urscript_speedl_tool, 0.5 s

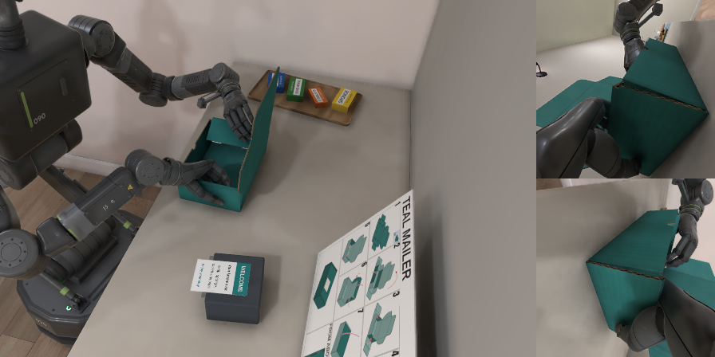R -85 841 763, 74 62 -28, 26 11 96, 5, tips 15 32 123, 21 52 124, 4 51 125, -13 50 121, -28 51 109. L -25 819 978, 58 59 -57, 22 56 80, 56, tips 14 -12 124, 20 -83 125, 4 -82 125, -12 -81 122, -27 -82 110. Base. Camera 1674, 3 71 70, 100 -4 0

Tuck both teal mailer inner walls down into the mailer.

speedl(in_tool([0.000, 0.000, 0.000, 0.00, 0.00, 0.00]), a=5) # right
rq_move(255) # right
set_thumb([0.000, 0.000, 0.000]) # right
set_index([0.000, 0.000, 0.000]) # right
set_middle([0.000, 0.000, 0.000]) # right
set_ring([0.000, 0.000, 0.000]) # right
set_little([0.000, 0.000, 0.000]) # right
speedl(in_tool([0.009, 0.015, 0.008, -0.37, -0.10, 0.40]), a=5) # left
rq_move(156) # left
set_thumb([0.002, -0.016, 0.000]) # left
set_index([0.001, 0.015, -0.001]) # left
set_middle([0.000, 0.015, -0.001]) # left
set_ring([0.000, 0.012, 0.000]) # left
set_little([0.000, 0.013, 0.000]) # left
set_base([0.000, 0.000, 0.000])
